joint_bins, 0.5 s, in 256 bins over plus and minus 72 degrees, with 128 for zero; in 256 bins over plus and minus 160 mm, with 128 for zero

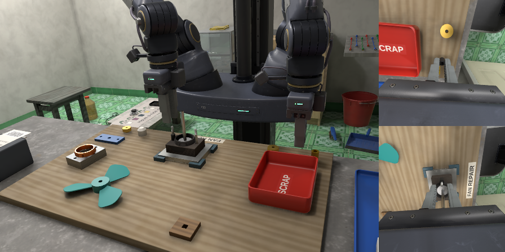R joints -5 44 30 95 -42 65 -35, 458 -35 120, 0 0 -100, -100 0 0, 22. L joints -34 34 -51 118 10 36 71, 389 258 62, 0 0 -100, -100 -1 0, 10. Torso joints 540. Base. Camera 1042 336 386, -80 -44 -40, -44 89 -9

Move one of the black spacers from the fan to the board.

128 128 128 128 128 128 128 52 131 130 131 128 130 125 126 1 128 128 128 128
